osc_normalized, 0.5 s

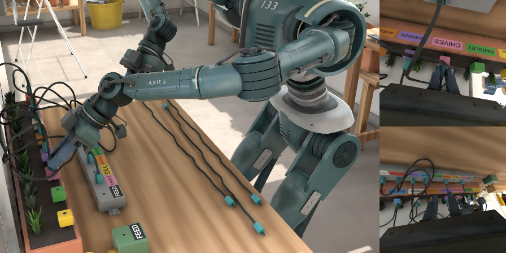R 484 -24 159, 63 33 -70, -47 88 0, 24. L 697 171 124, 70 -6 -71, 8 100 0, 14. Base. Camera 767 1131 688, -33 -82 -46, -93 37 0

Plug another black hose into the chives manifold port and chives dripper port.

[-0.007, -0.006, 0.000, -0.013, 0.005, 0.007, 0.57, -0.022, 0.001, 0.018, 0.008, -0.005, 0.001, 0.48, 0.000, 0.000, 0.000]
